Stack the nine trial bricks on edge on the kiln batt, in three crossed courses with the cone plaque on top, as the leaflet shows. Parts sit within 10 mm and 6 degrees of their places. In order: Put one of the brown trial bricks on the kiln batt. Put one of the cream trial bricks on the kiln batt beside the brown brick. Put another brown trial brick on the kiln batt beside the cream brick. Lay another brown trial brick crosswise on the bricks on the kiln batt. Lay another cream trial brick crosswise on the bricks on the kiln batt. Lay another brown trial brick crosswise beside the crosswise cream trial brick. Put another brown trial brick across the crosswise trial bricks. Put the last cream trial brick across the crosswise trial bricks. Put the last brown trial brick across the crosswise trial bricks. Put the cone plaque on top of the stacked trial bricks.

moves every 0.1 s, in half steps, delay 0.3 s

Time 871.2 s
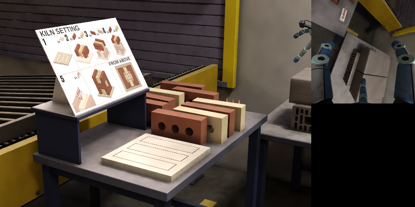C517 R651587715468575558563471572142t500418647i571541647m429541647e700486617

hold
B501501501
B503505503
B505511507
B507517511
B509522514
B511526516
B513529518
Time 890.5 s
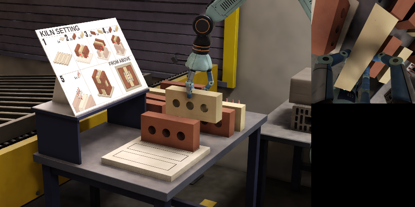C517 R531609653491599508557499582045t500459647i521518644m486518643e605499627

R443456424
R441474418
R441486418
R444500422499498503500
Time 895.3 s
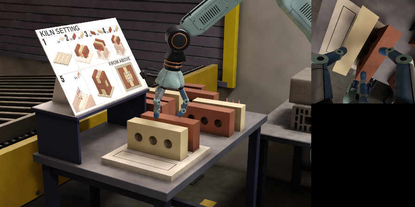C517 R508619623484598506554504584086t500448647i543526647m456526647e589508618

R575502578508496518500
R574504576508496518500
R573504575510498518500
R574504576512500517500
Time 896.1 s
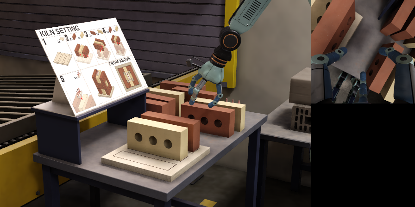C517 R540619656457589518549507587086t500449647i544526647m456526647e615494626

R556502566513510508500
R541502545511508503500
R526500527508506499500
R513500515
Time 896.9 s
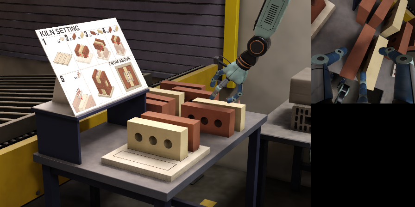C517 R558620675450581532554500584086t500449647i544526647m456526647e620493629

hold
hold
R500502500
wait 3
R492516503
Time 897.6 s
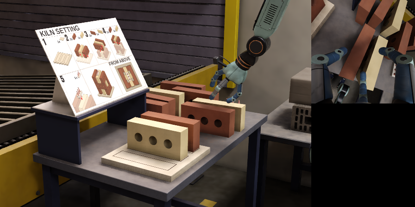C517 R558621675451581533555499584086t500449647i544526647m456526647e620493630

R485534507
R480552511
R481560513
R480560511
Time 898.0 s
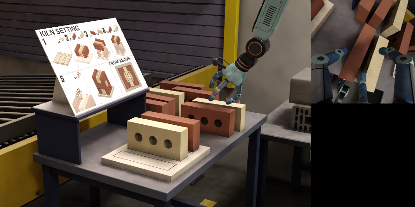C517 R556624676451581533555500584086t500449647i544526647m456526647e616495632

R482556510
R488542508
R493530504
R495516504
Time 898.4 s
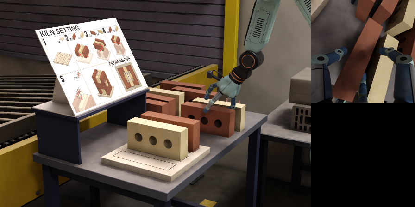C517 R552637678451581533555500584086t500449647i544526647m456526647e604505641

R498504501
hold
hold
Rt500506500i495497500m505497500
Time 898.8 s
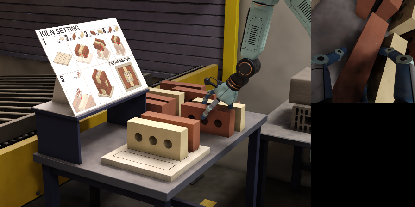C517 R550641679451581533555500584086t500449647i544526647m456526647e601508643

Rt500512500i490494500m510494500
Rt500512500i490494500m510494500
Rt500512500i490493500m510494500
Rt500500499i502500500m510494500
Rt500499499m510493499
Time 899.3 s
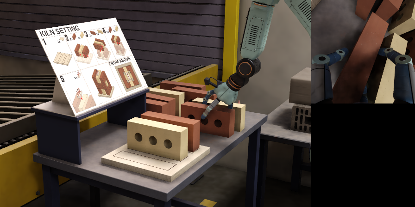C517 R551641679450581533555500584071t500457647i538522647m462522647e601508643

Rt500508498i492494498m506494498
Rt500522495i474484491m521485491
Rt500534488i461477481m534478480
Rt500537484i465475478m536475476
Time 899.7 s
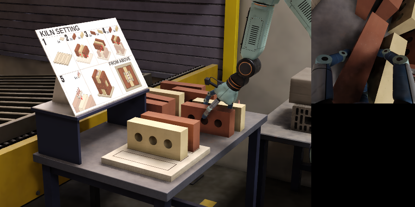C517 R551641679451581533555500584066t500458647i537522647m468521647e601508643

Rt500540482i475474482m527474480
R500494500t500539484i485474488m516473487
R500486500i487473488m512473489
R500472500
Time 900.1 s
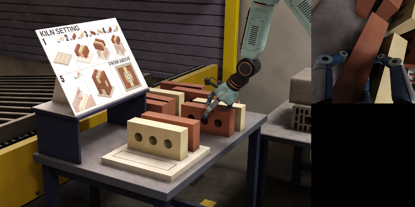C517 R551641679450581532554500584041t500460646i514519642m487519641e601508643

R499456498t500540483i489472488m513472487
R494436487503502503500t500540483i480477483m522479483
R487416475503504503500
R473412456
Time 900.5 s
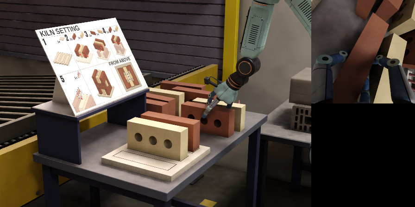C517 R550639679451581532554499584041t500459647i512518642m485517642e603505641

R461420441501502504500i485476484m517479485
R452432432501500504500i488476486m516479486
R448436427501496504500
R449440424499496504500i489475486m516478486
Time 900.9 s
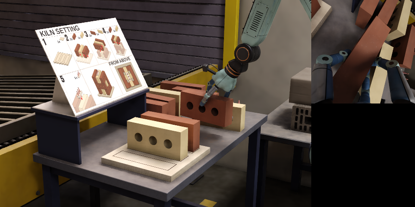C517 R546624673451580535556498583038t500459647i507519641m489517641e613496629

R450442426499496504500
R447446425499494503500
R447450423498494501500i489474486m515478487
R446460421497494499500
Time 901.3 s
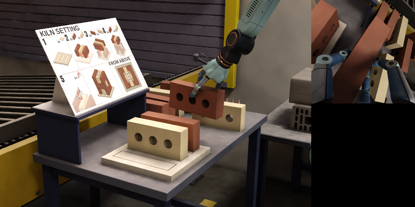C517 R532610655448578535554498584038t500459647i507519641m489517641e617493622

R445466417
R444476413497496499500i490473486m515477487
R442482416497494497500
R442488416
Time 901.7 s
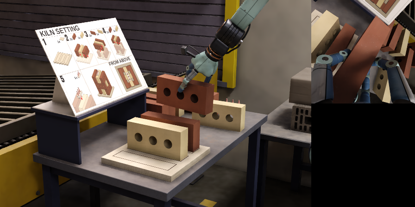C517 R519603638448579533551498586038t500459647i507519641m489517641e614493618

R442490416497496499500i486477485m518480485
R444492415499496498500
R445496417498496501500
R446510421498496501500
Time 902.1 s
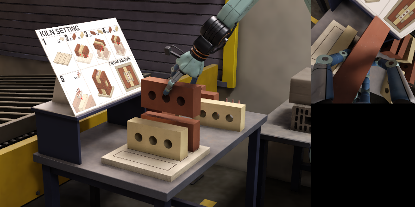C517 R505602620450581531548497588038t500459647i507519641m489517641e604497613

R451524428498496501500
R462548443498496501500
R471568459
R481574475
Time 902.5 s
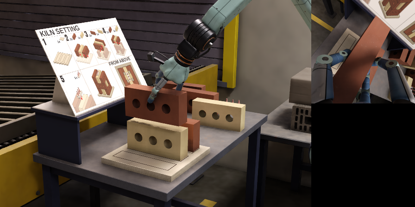C517 R493606603450582529546496589038t500459647i507519641m489517641e592505605

R489566485499498503500
R497546492
R504524499
R504504501
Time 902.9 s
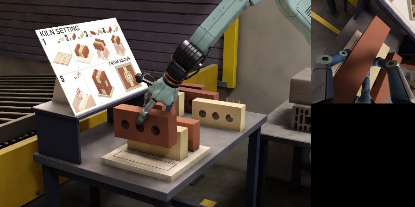C517 R487621596450582529545496589038t500459647i507519641m490517641e581516599

R504494501
hold
hold
hold
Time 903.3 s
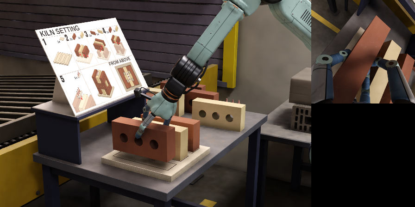C517 R487628596450582529545496589038t500459647i507519641m490517641e579518599

hold
R504488501
hold
R504488501
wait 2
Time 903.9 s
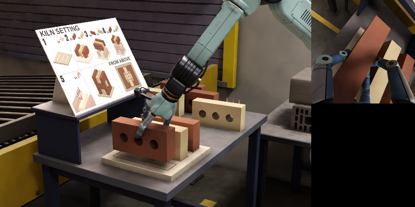C517 R487627596450582528545496589038t500459647i507519641m490517641e579518599

R504500499499500503500
R504512499
R505518503499500503500
R504518505499500504500
R506514504
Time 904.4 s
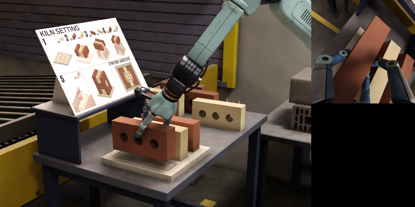C517 R487629596449581528545497589038t500459647i507519641m490517641e578519599

R505506503
R504500501
R504498499
hold
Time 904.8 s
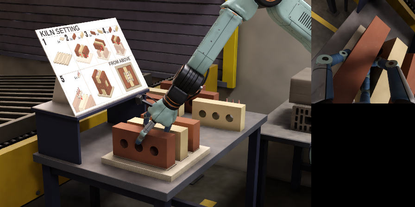C517 R487634597448581529545497589038t500459647i507519641m490517641e576521599

hold
R502506499499502498500t500522494i491490493m510490493
R502506499499506498500t500499500i499500500m500499500
R502502499499510498500t500497500i502501501m498500501
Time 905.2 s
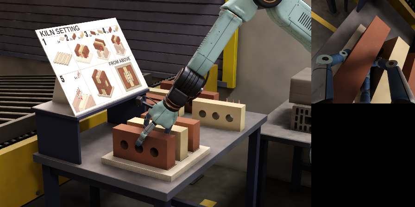C517 R487635597448581529545497589038t500459647i507519641m490517641e576521599

R502500499500514500500t500496500i505501501m496501501
R501496497500514500500t500491500i519507503m482507503
R501490497500512500500t500483499i533508505m467511504
R502478499502508499500t500490499i528506504m466508503
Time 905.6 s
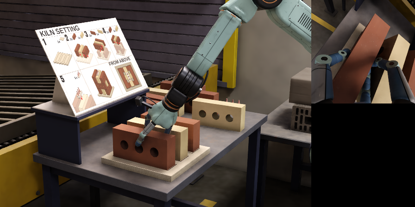C517 R488635597451581532551498586043t500455647i508521641m489519641e575522598

R501464502t500499499i519501502m481502502
R501446508t500506500i509499501m494499501
R504434518m501498501
R509436539t500503500i503499500
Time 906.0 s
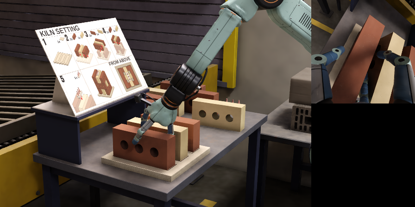C517 R488630597453581535556497583088t500444646i539527646m456528646e577521597

R517448562
R523464583501500502500t500501500i501500500
R532480595
R534488602501500504500
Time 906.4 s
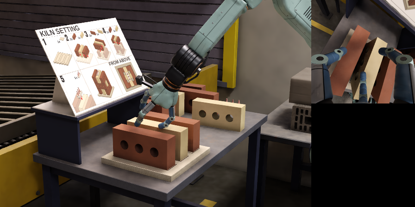C517 R490617605453581535556497583085t500448646i544525646m456526647e584512603

R534492602501500504500m499500500
R536498602501500504500
R536502602502500506500
R536506602
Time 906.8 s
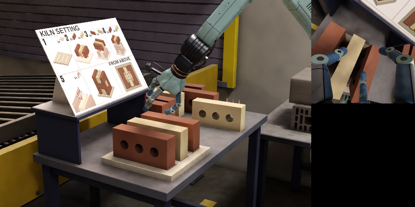C517 R499613630450579535556498583085t500449646i544526647m456526647e592505613

R534510602501500504500
R534512601501500504500
R534512602501500504500
R534512601503500503500
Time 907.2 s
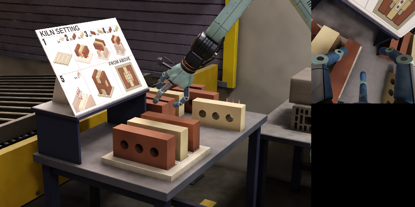C517 R506615649447577536555499583086t500449646i544526647m456525647e597503622

R533512599
R530512591
R525510580500500500500
R517508558
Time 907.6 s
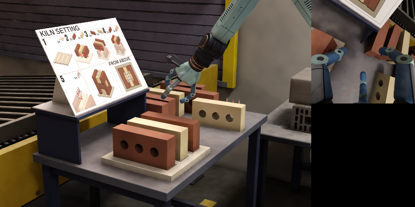C517 R514617671446576536555500583086t500449646i544526647m456525647e600503630

R512506536500498500500
R508504516
R502500506500500500500
R500500500
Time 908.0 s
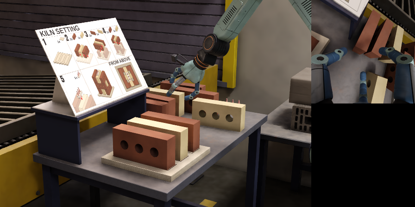C517 R518619684446576536555500584086t500449646i544526647m456525647e600505636

hold
hold
hold
hold
